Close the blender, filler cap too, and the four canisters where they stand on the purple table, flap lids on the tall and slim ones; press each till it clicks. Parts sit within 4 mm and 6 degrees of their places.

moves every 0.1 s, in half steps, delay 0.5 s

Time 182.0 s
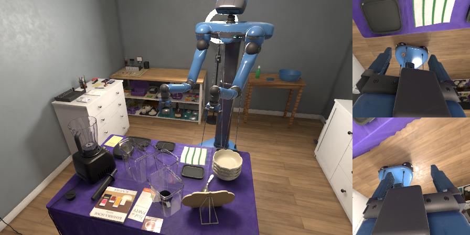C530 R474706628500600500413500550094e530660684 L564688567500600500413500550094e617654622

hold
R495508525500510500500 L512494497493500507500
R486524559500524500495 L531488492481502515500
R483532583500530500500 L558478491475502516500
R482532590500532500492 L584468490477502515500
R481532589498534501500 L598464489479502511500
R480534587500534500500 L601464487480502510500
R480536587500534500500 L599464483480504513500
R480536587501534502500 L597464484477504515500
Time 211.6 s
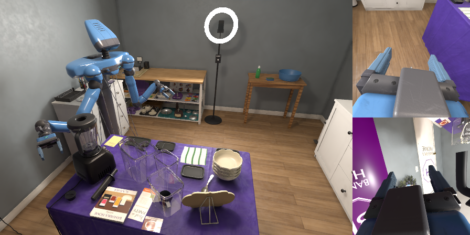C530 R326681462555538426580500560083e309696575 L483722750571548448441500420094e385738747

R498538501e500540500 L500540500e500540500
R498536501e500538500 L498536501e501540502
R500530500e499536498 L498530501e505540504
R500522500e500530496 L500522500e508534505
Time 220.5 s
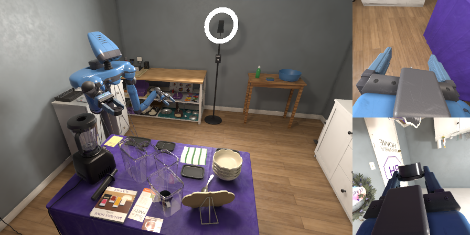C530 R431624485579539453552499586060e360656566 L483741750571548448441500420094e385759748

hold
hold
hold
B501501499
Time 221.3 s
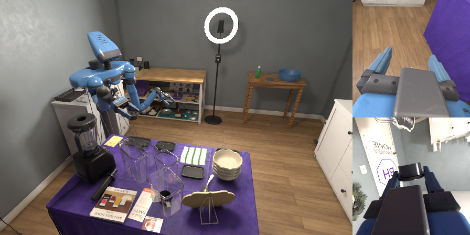C530 R442628487580539455549500587060e366655569 L483741750571548448441500420094e385759748

B517526474
B520530468
B523534463
B526539459
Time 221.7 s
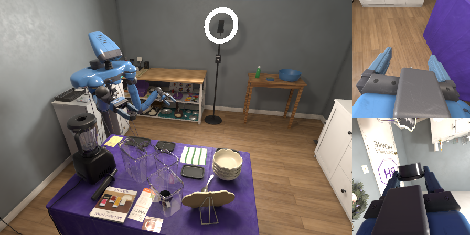C530 R439628486579539452552500586060e366655571 L488740748569548446438500421094e391759748

B530543454
B532546451
B534549448
B536552445
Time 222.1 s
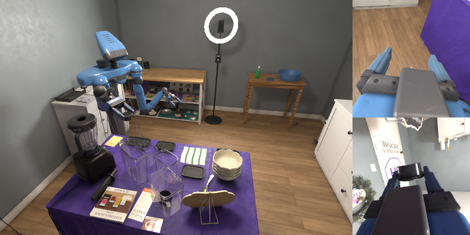C530 R432628484574539445560500580060e367655575 L505741740564548440431500427094e408759750

B538554441
B540555439
B541557439
B541558438
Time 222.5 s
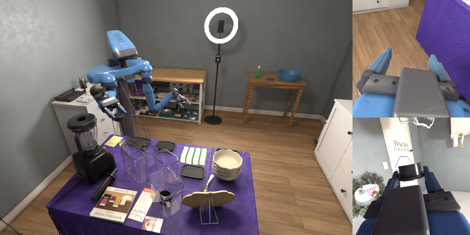C530 R420628482565539435571500571060e370655582 L531741724554548431421500439094e436759748

B541558437
B541558437
B541558437
B541557438
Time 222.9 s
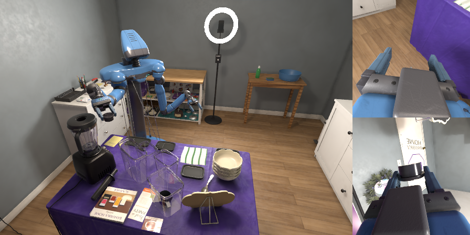C530 R403628482550539423584500554060e374655589 L562741696538548421410500456094e470759741

B540556440
B537554443
B536552444
B534549447
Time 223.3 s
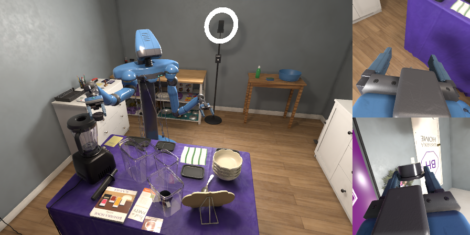C530 R387628485534539414593500537060e379655596 L584741664522548415403500475094e503759726

B532546451
B529542455
B526538459
B523534463
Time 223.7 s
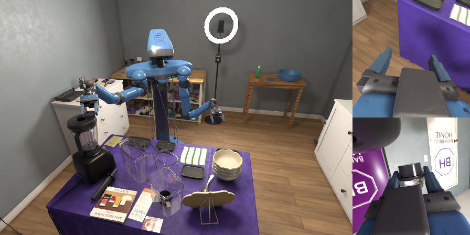C530 R376628490520539410598500522060e386655602 L598741636509548413401500490094e531759707

B520530468
B517525474
B513520479
B510515484
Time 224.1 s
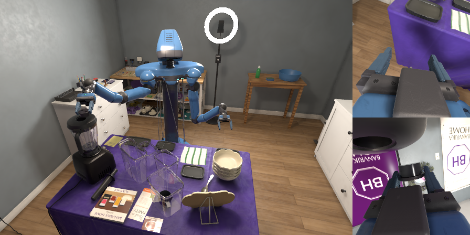C530 R365628496506539408600500507060e391655605 L607741607495548413400500506094e550759689

B506510490
B502505495
hold
hold
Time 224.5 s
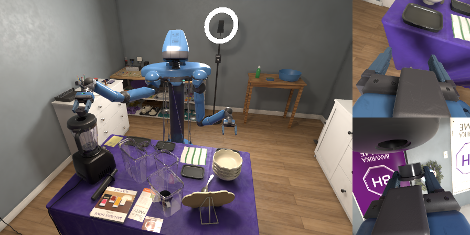C530 R360628500500539408600500500060e395655607 L610741593489548413401500513094e560759677

hold
hold
hold
hold
